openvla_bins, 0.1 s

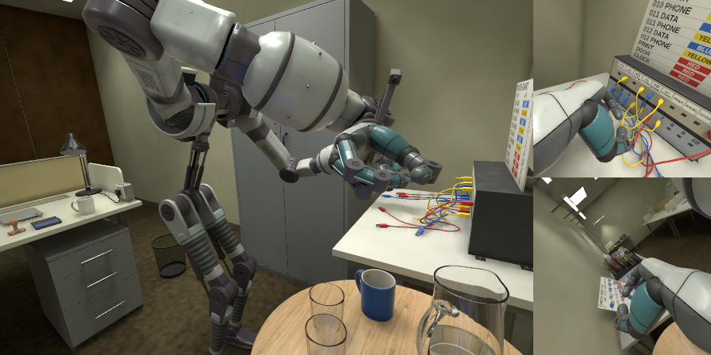R 170 9 300, 36 52 -77, -93 15 -33, 7, tips 24 39 133, 26 78 135, 9 54 93. L 613 22 1084, 21 82 -53, -96 8 -26, 7, tips 25 -39 134, 26 -77 135, 9 -54 93. Base. Camera 1251, -7 -97 -24

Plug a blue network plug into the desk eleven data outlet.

128 128 128 128 128 128 15 128 128 128 128 128 128 128 128 128 121 131 119 129 148 132 14 128 128 128 128 128 128 128 128 128 128 128 128
